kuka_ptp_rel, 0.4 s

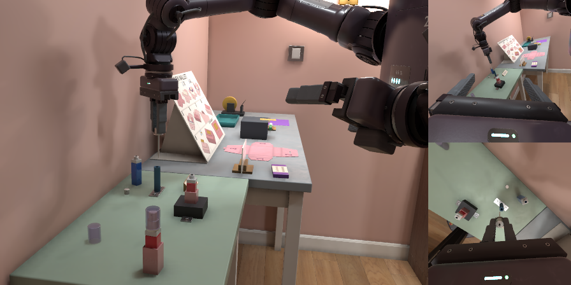R joints 117 38 -125 76 -77 25 -82, 573 -302 168, 1 0 -100, 45 -89 0, 17. L joints -24 41 34 143 -62 29 -145, 342 119 278, 29 -95 -13, -90 -22 -37, 110. Torso joints 742. Base. Camera 579 622 359, -15 -96 -24, -99 15 3

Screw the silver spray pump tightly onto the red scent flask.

R: PTP_REL {A1 5.15, A2 -0.89, A3 -0.75, A4 8.22, A5 0.57, A6 1.82, A7 -7.94}
R: GRIP(0.3)
L: PTP_REL {A1 -0.04, A2 0.00, A3 -0.09, A4 -0.06, A5 0.01, A6 -0.03, A7 -0.13}
